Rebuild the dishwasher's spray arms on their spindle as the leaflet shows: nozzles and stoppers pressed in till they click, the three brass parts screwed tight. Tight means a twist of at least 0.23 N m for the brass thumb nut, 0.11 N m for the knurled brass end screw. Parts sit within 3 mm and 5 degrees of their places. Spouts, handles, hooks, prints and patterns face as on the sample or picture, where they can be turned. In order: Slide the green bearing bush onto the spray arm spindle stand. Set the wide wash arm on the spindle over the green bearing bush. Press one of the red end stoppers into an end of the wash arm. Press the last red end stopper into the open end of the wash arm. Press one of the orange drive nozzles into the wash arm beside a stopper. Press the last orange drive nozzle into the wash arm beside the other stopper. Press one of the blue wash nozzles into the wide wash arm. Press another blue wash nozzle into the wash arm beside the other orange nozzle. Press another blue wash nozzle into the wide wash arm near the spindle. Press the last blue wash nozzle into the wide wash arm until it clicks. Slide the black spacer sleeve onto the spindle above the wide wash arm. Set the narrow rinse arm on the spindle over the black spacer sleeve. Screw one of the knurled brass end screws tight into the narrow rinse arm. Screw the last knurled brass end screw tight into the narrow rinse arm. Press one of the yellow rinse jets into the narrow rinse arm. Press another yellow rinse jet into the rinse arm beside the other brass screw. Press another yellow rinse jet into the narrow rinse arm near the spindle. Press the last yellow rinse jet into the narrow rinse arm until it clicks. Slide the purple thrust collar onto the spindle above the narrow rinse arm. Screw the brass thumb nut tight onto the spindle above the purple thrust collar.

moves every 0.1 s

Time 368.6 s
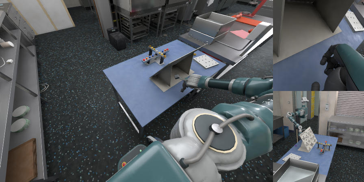C555 R593653364499600500546501589026t516519606i516575608m506544574r490540566l478539560e611554282 E465554

R550503524500504500500
R550503524500504499500
R549504525501503499500
R546504525501503499500
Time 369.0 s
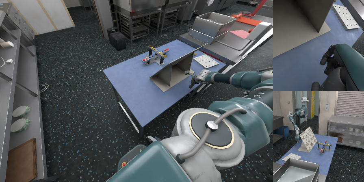C555 R617655376499600500551501586026t516519606i516575608m506544574r490540566l478539560e608553290 E465554

R539503522
R534503519500502499500
R528502516501502499500
R522502513501502499500
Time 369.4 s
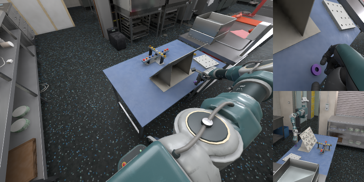C555 R632657384499600500553501585026t516519606i516575608m506544574r490540566l478539560e601556301 E465554

R512500508
R503499502
hold
hold
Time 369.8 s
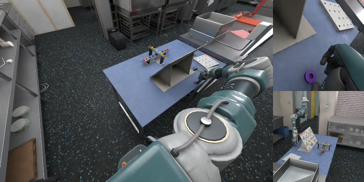C555 R636658387499600500554501584026t516519606i516575608m506544574r490540566l478539560e598558305 E465554

R496498497
hold
R496500497
R496506497
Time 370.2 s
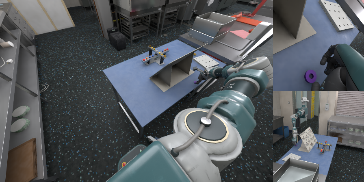C555 R636659387499600500554501584026t516519606i516575608m506544574r490540566l478539560e598559306 E465554

R496512498e491512510
R496515498e491516509
R496513497t500504500i500496500
R497507496t501505500i501495500
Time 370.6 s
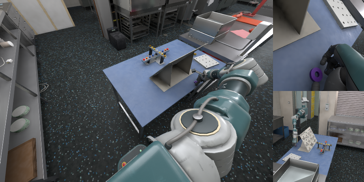C555 R636665387499600499554501584025t516519606i516574608m506544574r490540566l478539560e595562309 E465554

R496501497i501495500
Ri501495500
Ri500495500
Rt500502500i500496500
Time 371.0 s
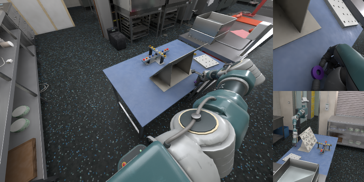C555 R636665387499600500554501584017t517524606i518568607m506544574r490540566l478539560e595563309 E465554

Rt500503500i500496500
Rt500500499i500500501
Rt500502499i500498499m500500498r500500499l501500499
Rt500503499i500497499m500500497r500500497l501500497
